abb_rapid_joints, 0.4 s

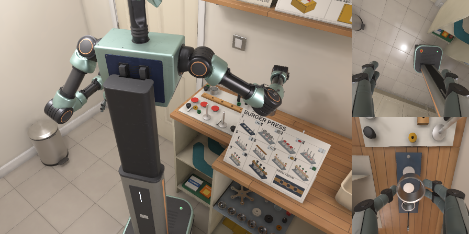R joints -1 59 83 59 -84 13, 409 -573 155, 1 0 -100, 94 -33 1, 51, tips 0 -35 145, 12 33 147, -12 34 146. L joints -39 26 138 20 -95 109, 214 281 127, 0 0 -100, 0 -100 0, 126, tips 0 75 145, 12 -74 147, -12 -74 147. Torso joints 931. Base. Camera -917 -429 1203, 72 22 -66, 27 -96 -3
T_ROB_R: MoveAbsJ [-1.1,58.5,82.9,58.7,-84.4,13.5], vmax, fine, tool0;
T_ROB_R: g_MoveTo 50.9;
T_ROB_R: Set_thumb [0.0,-34.6,145.5];
T_ROB_R: Set_index [11.5,33.2,146.6];
T_ROB_R: Set_middle [-11.5,33.8,146.4];
T_ROB_L: MoveAbsJ [-39.4,25.8,138.3,19.8,-95.4,109.0], vmax, fine, tool0;
T_ROB_L: g_MoveTo 126.1;
T_ROB_L: Set_thumb [0.0,75.1,145.4];
T_ROB_L: Set_index [11.5,-74.1,146.5];
T_ROB_L: Set_middle [-11.5,-74.1,146.5];
Set_torso [930.9];
Set_base [0.0,0.0,0.0];

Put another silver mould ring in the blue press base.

T_ROB_R: MoveAbsJ [-1.0,58.4,83.4,58.3,-84.8,13.9], vmax, fine, tool0;
T_ROB_R: g_MoveTo 36.4;
T_ROB_R: Set_thumb [0.0,-23.4,143.7];
T_ROB_R: Set_index [11.5,23.7,144.7];
T_ROB_R: Set_middle [-11.5,24.2,144.5];
T_ROB_L: MoveAbsJ [-39.4,26.9,138.0,20.6,-94.9,109.7], vmax, fine, tool0;
Set_base [-8.4,-11.3,-3.6];
